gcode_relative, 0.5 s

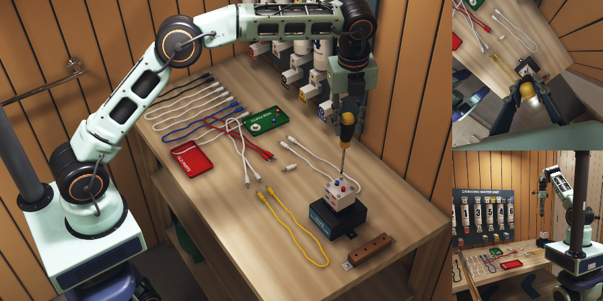R 617 -180 1176, 0 1 -100, 90 -43 0, 28. Base. Camera -28 -877 2037, 30 64 -70, 86 -50 -9

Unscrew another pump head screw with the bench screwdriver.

G91 G1 X-0.8 Y0.4 Z-3.2 A-0.3 B0.3 C-46.4 S0.0
